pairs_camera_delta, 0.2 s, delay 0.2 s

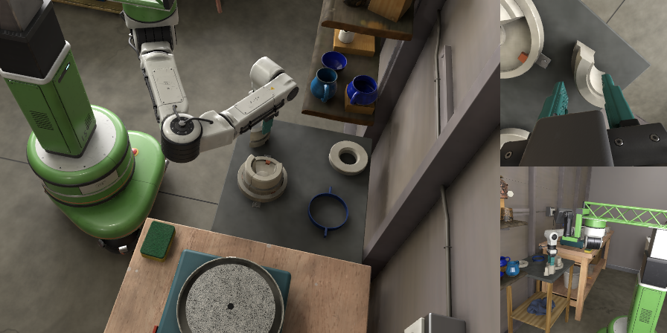R 35 -135 1487, -5 54 84, -59 -70 41, 46. Base. Camera 1266, 5 -54 -84

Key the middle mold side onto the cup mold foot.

position x=-2 y=+19 z=+29 | base forward=+0 left=+0 turn_left=+0.0
